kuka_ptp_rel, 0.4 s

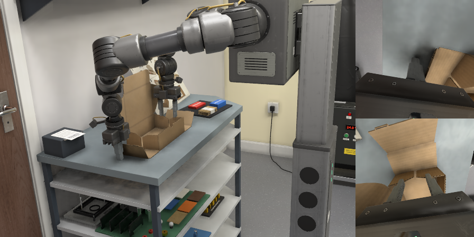R joints 85 15 -111 88 -68 -5 73, 520 -129 76, 1 0 -100, -100 0 -1, 56. L joints 80 24 -117 79 -55 -1 -34, 548 219 14, 0 -7 -100, 0 -100 7, 0. Torso joints 810. Base. Camera -297 1376 628, 43 -84 -32, -90 -44 -5

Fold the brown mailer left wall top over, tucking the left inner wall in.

R: GRIP(55.7)
L: PTP_REL {A1 -0.36, A2 -2.52, A3 0.65, A4 -0.76, A5 -0.71, A6 -0.30, A7 1.30}
L: GRIP(0.1)
